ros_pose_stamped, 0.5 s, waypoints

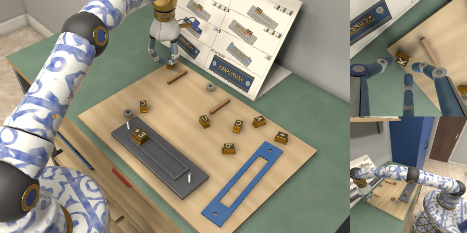R 615 322 54, -1 1 -100, -84 -54 0, 34, tips 0 -43 147, 14 8 147, -14 8 147. Base. Camera 103 -476 778, 39 58 -72, 82 -58 -2
pose: {position: {x: 0.6146, y: 0.3222, z: 0.0542}, orientation: {x: -0.878, y: 0.480, z: 0.004, w: 0.001}}
gripper: {position: 0.0339}
thumb: {thumb_x: 0.0000, thumb_y: -0.0433, thumb_z: 0.1465}
index: {index_x: 0.0136, index_y: 0.0077, index_z: 0.1465}
middle: {middle_x: -0.0139, middle_y: 0.0077, middle_z: 0.1467}
base: {forward: 0.0000, left: 0.0000, turn_left: 0.000}

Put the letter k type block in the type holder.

pose: {position: {x: 0.6210, y: 0.3211, z: 0.0389}, orientation: {x: -0.878, y: 0.479, z: 0.004, w: 0.001}}
gripper: {position: 0.0341}
thumb: {thumb_x: 0.0000, thumb_y: -0.0436, thumb_z: 0.1466}
index: {index_x: 0.0136, index_y: 0.0084, index_z: 0.1473}
middle: {middle_x: -0.0138, middle_y: 0.0084, middle_z: 0.1465}
